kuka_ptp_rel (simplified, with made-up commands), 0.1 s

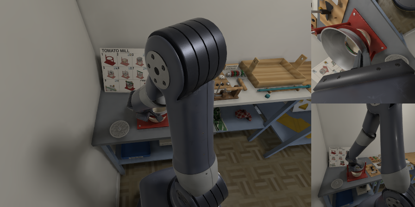R joints -23 28 114 -47 32 7, 448 70 168, 37 -26 -89, -73 51 -46, 4. Torso joints 577. Base. Head -12 51. Camera 15 138 777, 62 -13 -78, -21 -98 0

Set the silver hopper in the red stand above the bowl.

PTP_REL {A1 -0.02, A2 0.40, A3 0.03, A4 -0.71, A5 -0.23, A6 1.24}
GRIP(28.0)
